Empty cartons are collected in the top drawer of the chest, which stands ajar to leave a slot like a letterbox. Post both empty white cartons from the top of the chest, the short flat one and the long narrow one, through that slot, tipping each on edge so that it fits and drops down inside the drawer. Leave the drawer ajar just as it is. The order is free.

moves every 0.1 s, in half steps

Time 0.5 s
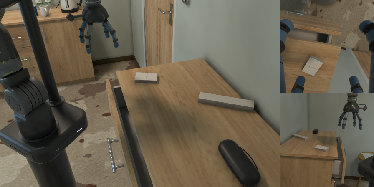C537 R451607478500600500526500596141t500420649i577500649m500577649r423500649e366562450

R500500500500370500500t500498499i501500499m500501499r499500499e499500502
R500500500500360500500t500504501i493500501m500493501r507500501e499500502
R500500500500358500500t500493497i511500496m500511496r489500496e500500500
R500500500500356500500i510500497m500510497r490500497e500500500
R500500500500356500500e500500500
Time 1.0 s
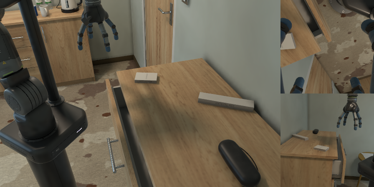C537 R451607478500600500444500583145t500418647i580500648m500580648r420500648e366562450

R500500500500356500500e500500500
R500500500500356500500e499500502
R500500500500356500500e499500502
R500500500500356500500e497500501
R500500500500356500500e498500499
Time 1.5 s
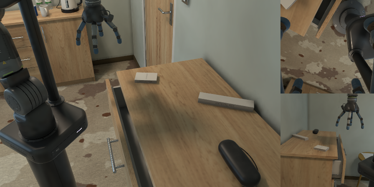C537 R451607478500600500401500487150t500416646i583500647m500583647r417500647e366562450

R500500500500356500500e498500499
R500500500500356500500e498500499
R500500500500358500500e499500502
R500500500500358500500e499500502
R500500500500356500500e499500502
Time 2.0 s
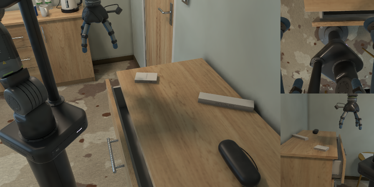C537 R451607478500600500457500410150t500416646i583500647m500583647r417500647e366562450

R500500500500356500500e500500500
R509506499509380495500e494500498
R520514498522420490500
R536522496535456484500
R545524495540476482500
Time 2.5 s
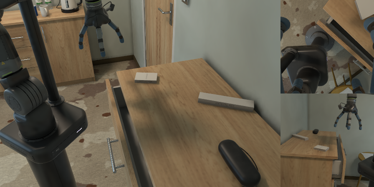C537 R455609478504599512521511403150t500416646i583500647m500583647r417500647e365562450

R554526497543482481500
R558526496544484484500
R564528497546484485500
R567528496546484485500
R571530496545484482500
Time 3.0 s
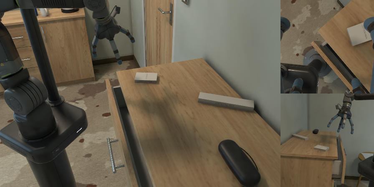C537 R467614478512590542535536414150t500416646i583500647m500583647r417500647e368560445

R571530496545484482500
R573530496545484482500
R573530496544484484500
R572530498544484484500
R571530497544484484500
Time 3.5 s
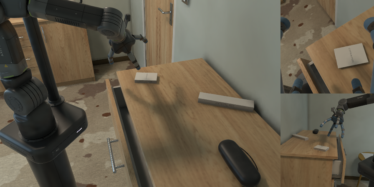C537 R482619479514571569550555433150t500416646i583500647m500583647r417500647e381558437

R568530499544484484500
R566530498544486484500
R562530498545486482500
R558530496545486482500
R547528496541486485500
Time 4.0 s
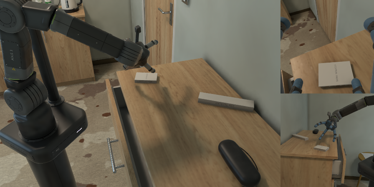C537 R494625479512545588563565458150t500416646i583500647m500583647r417500647e400559428

R538524499533488488500
R522516499523492492500
R513508501513496495500
R504502500
hold
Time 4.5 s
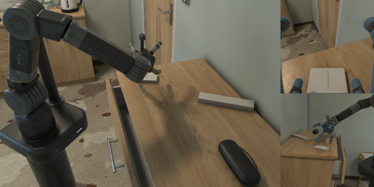C537 R498627479510533594568567470150t500416646i583500647m500583647r417500647e411563423

hold
R500502500
R500514500
R500528500
R499538502
R499538502500498500500
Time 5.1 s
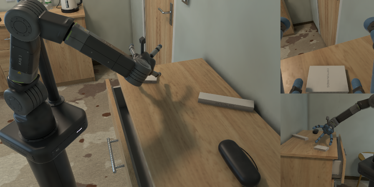C537 R498631479510532594568567470150t500416646i583500647m500583647r417500647e413564422

R499536502
R500532500
R500526500
R500522500
R500516500
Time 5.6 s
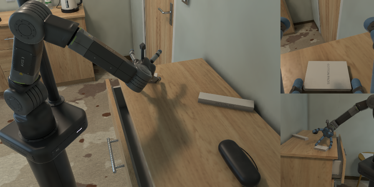C537 R498637479509533594568567470150t500416646i583500647m500583647r417500647e416565421

R500514500
hold
hold
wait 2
Rm500494501r506500501
Rm500486504r514500504
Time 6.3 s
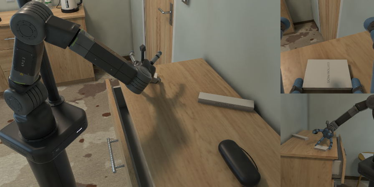C537 R498638479509533594568567470148t500416646i583500647m500580647r420500647e417566420

Rm500486504r514500504
Rm499486503r514500503
Rm497486503r514503503
Rm495488502r512505502
Rm494490502r510507502
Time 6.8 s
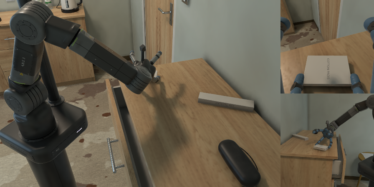C537 R498638479509533594568567470140t500416646i583500647m504573650r428496650e417566420

Rr509507502
hold
hold
R497486497494508504500
R493470495489514511500
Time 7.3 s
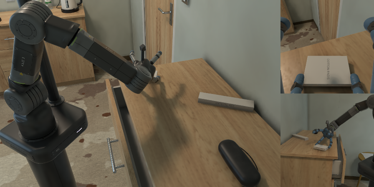C537 R498638479510533594568567469140t500416646i583500647m504573650r427496650e416565421

R489450491480524516500
R484442487476528520500
R479436482474532521500
R477440477473534523500
R474444474473536523500
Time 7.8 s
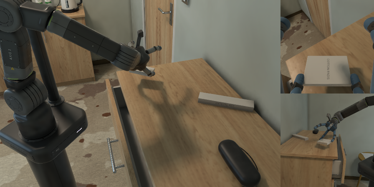C537 R495626475523551583548568445140t500416646i583500647m504573650r427496650e399559429

R471450470473536523500
R469458470471534522500
R470466468473532523500
R478478475480524517500
R488488486
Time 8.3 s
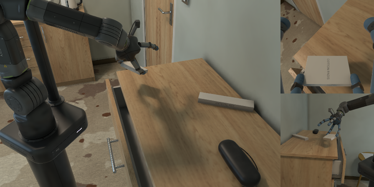C537 R489619469530568567524562426140t500416646i583500647m504573650r427496650e382558436

hold
hold
hold
R497498497494506504500
R495498491490512509500
R489498485483520514500
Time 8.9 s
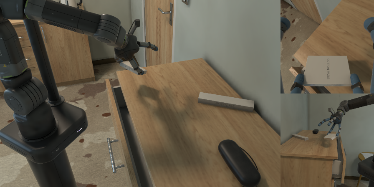C537 R489619468531571563520560423140t500416646i583500647m504573650r427496650e380558437

R485500478476526520500
R479502472473530523500
R477504466472532525500
R473508462473532523500e480504526
R469512461473532523500
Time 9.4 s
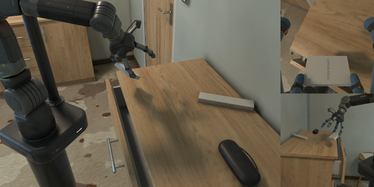C537 R485620462530585544495548412140t500416646i583500647m504573650r427496650e376559441

R468518458472532525500
R466522457472530525500
R469530456472530525500
R468536458473530523500
R473542460474530521500
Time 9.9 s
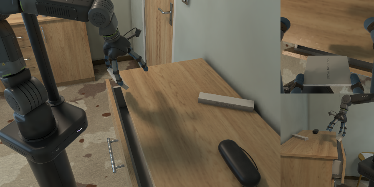C537 R478625453521595522469528409140t500416646i583500647m504573650r427496650e374559445

R477544466476528520500e512500514
R482544471479524519500e517502527
R486542477481520518500e521506537
R492538483486516513500e521506537
R499534491e520504524
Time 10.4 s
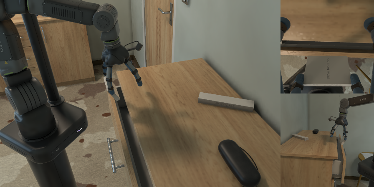C537 R474634447511599505452510413140t500416646i583500647m504573650r427496650e377560450

R507532499e519500510
R516534504e522498500
R521538507e527498498
R525542507e532498496
R527544507e536498498
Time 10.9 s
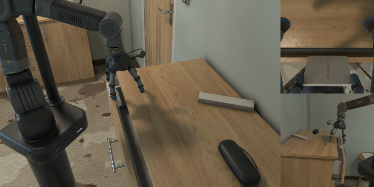C537 R476640447509600503450507414140t500416646i583500647m504573650r427496650e382560451

R527546507e538500497
R525544508e535500500
R519536506e528500501
R514524504e519502502
Re511500500
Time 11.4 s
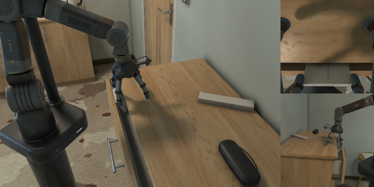C537 R481649448509600503450507414140t500416646i583500647m504573650r427496650e388560450

hold
hold
hold
Rm500501501r499500501
Rm500502501r498500501
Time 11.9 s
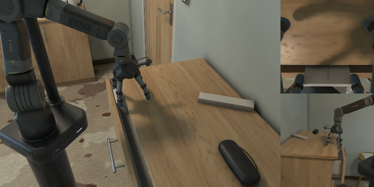C537 R482650448510599503450508414142t500416646i583500647m504574650r425496650e389560450

hold
Rm499502500r497500500
Rm499504499r495501499
Rm499506499r493501498
Rm499508498r491501497
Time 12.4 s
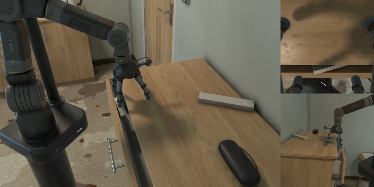C537 R482650448510599503450508414149t500416646i583500647m504581649r418496649e389560450

Rm498510496r491502496
Rm497507496r493503497
hold
hold
Rm499502499r499501499
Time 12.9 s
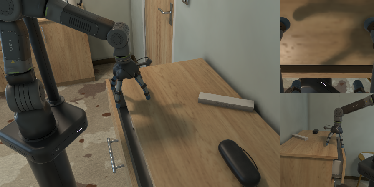C537 R482650448510599503450508414150t500416646i583500647m500589645r410499646e389560450

Rr499501499
R507490499499502497500t500507501i495500500m500491502r509501501e497504516
R521472496499506491500t500512501i489500500m500485502r515500501e493510536
R544450493499512482500t500511500i489500500m500486501r514500501
R569434490498518473500t500507500i490500500m500489500r511500500e501506522
R592430487498522469500t500504500i489500500m500490500r511500500e514502504
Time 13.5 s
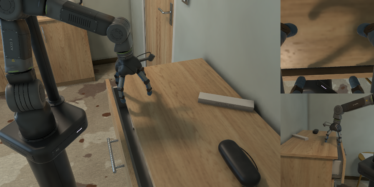C537 R488644447517598502446511416128t500429647i571500647m500573647r427500647e388561455

R608436485500524465500t500503500i490500500m500489500r511500500
R617448485500524465500t500504500i496500500m500491500r509500500
R623460483500524465500t500506500i497500500m500496500r504500500e553510514
R626472484497524466500t500502500i499500500r501500500e561516520
R629480483500524465500t500504501i487500500m500489500r511500500e568522529
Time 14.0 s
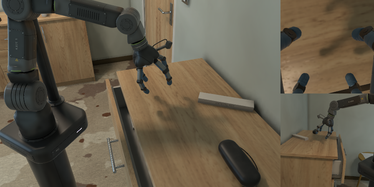C537 R509633444537593497438523425112t500435647i563500647m500562647r438500647e397562456

R630488486500524465500t500500499i499500500m500499500r501500500e573538557
R633496485500524465500t500502500i500500499m500500499r501500500e580556582
R632502487498524464500t500503499i505500499r496500499e584572593
R633508485497524462500m500502500r498500500e586576580
R626510486497524462500
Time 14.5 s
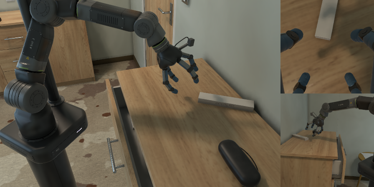C537 R535631441556582488433537436106t500438647i560500646m500560646r440500647e413573470

R619510486498526460500
R601508489499524462500
R577506492498520469500
R549504497499514478500
R527502498499508487500
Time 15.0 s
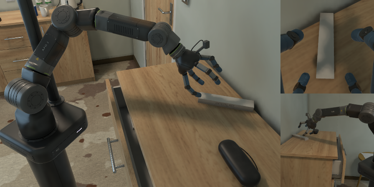C537 R558632438572565476434553447106t500439646i561500646m500561647r439500647e425585478

R511500500
hold
hold
R499518502t500503501i496500501m500498500r502500500
R498534504500498500500t500509501i491500501m500492500r508500500
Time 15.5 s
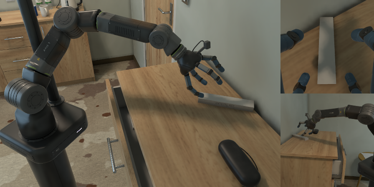C537 R559633438573563474435555448105t500440647i560500646m500561647r439500647e425587479

R498550504t500511500i488500500m500489500r511500500
R497552503i489500500m500488500r511500500
R496546500t500508500i495500500m500489500r511500500
R495538502t500504500i495500500m500495500r505500500
R495528502t500505500i495500500m500496500r504500500e499498497
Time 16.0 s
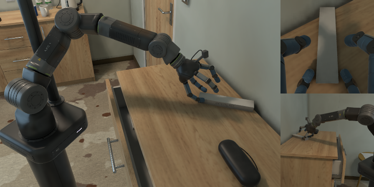C537 R559641438573563475435555447078t500453647i548500647m500547647r453500647e426588480

R497520503t500506498i489500498m500491498r509500498
R496514500t500502500i498500500m500498500r502500500
R496508500
R495506502
R497504503
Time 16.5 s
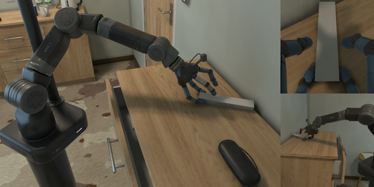C537 R558645439573563475435555447071t500456647i543500647m500543647r457500647e425587479

hold
hold
hold
Rm500494502r506500502
hold
Rm500487497r513500497
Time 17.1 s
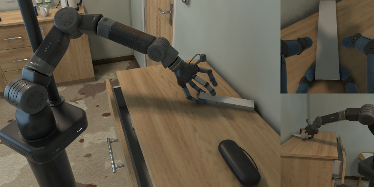C537 R557645439573563475435555447068t500456647i544500647m501540649r460499649e425587480

Rm499487497r513500497
Rm498487497r513502497
Rm494487496r513505496
Rm491487496r513508496
Rm491488496r512509496
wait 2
R483484488496500509500
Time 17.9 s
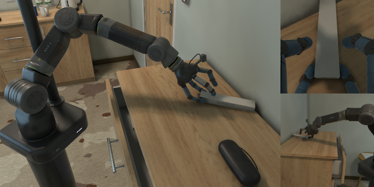C537 R557645439573563475435555447062t500456647i544500647m504534647r466496647e425587479

R463468475492502518500
R435450455487502529500
R414444442484504539500
R398442428482504542500e472484503
R391446423482504542500e474488504
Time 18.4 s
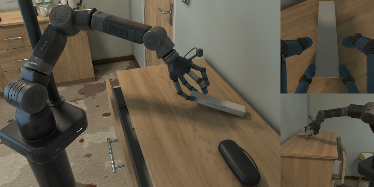C537 R545637430560574469426537444062t500456647i544500647m504534647r466496647e421584480

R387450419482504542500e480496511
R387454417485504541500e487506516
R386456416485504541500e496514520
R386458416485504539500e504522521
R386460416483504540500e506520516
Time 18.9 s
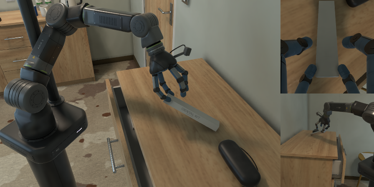C537 R521628414537583459418509444062t500456647i544500647m504534647r466496647e418585483

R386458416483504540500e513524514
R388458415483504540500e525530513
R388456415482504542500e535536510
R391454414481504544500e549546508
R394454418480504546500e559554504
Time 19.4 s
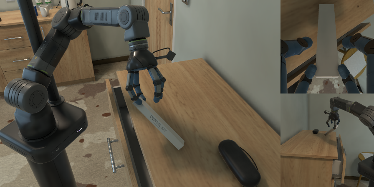C537 R498619397513585449418480446062t500456647i544500647m504534647r466496647e422590485

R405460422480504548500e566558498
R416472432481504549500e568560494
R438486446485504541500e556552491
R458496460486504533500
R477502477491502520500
